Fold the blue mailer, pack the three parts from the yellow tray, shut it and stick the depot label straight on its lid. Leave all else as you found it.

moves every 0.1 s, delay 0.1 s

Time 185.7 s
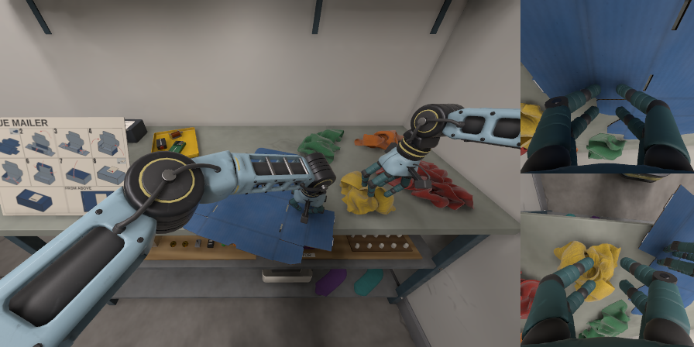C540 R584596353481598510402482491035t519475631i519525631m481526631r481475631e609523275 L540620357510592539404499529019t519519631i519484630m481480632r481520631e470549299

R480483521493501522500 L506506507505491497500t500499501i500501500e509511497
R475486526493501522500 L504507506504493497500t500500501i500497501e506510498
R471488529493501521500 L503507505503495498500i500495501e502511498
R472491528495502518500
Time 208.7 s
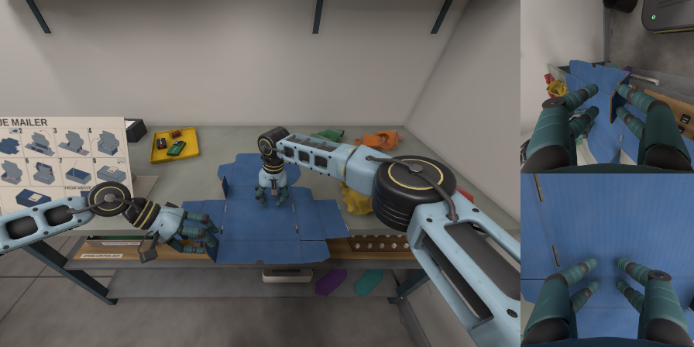C540 R512622363500600500400500498024t519480631i519520631m481520631r481480631e560554304 L473607318574567501433574499025t518521631i519480631m481480632r481521631e381557262

L539504500
L536511500
Ri500504501 L530517500
L524520500r500501500
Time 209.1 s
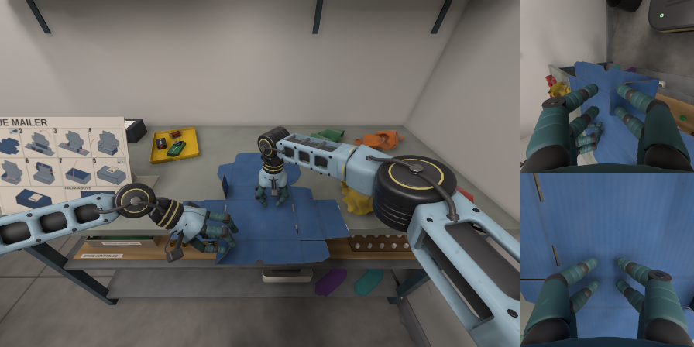C540 R512622363500600500400500498024t519480631i519520631m481520631r481480631e560554304 L485610318574567501433574499023t518519631i519480631m481480632r481519631e385558271

Rm500499500 L518520500
L512518500
L508514500t500501500
L503509500
